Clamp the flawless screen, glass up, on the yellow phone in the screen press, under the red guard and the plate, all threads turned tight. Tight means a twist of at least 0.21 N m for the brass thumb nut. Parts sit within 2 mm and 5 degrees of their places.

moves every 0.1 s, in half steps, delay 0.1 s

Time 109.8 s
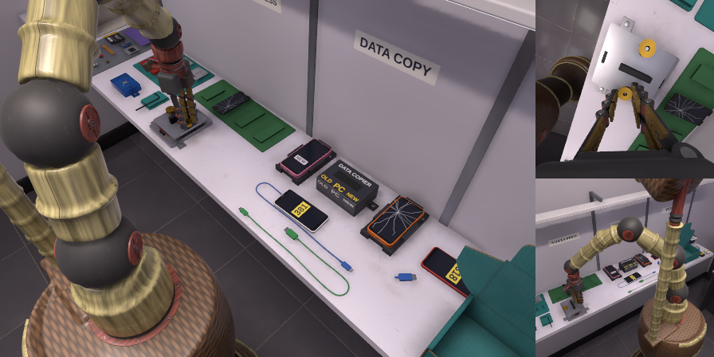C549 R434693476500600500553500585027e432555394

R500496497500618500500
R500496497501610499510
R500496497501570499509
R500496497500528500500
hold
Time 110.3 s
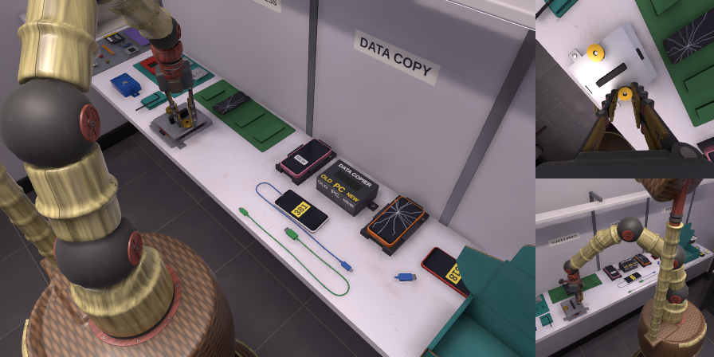C549 R434693476500600500599500516028e432555394

hold
hold
hold
hold
R500496497500450500500
R500496497500400500500
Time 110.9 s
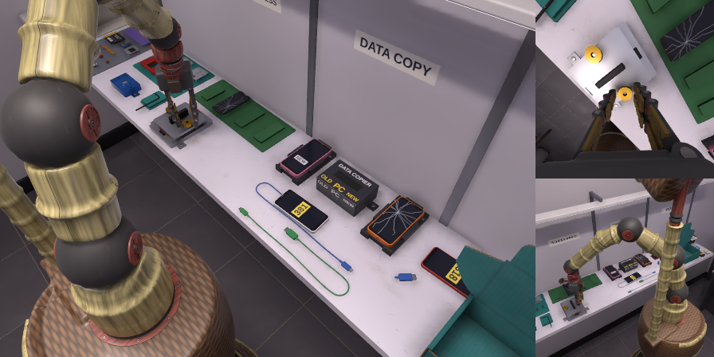C549 R434693476500600500598500519036e432555394

R500496497500380500500
R500496497501380501500
R500496497501378501500
R501496496500378500500
R500496497500378500500
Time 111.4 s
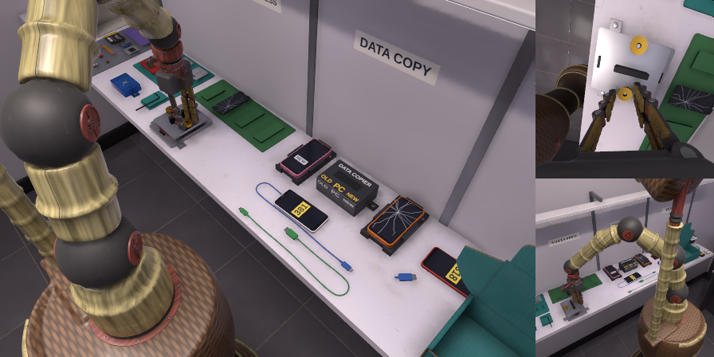C549 R434693476500600500528500596036e431555394

R500496497499378501500
R500496497499380501500
R500498497501380501500
R500496497501378501500
R501496496500378500500
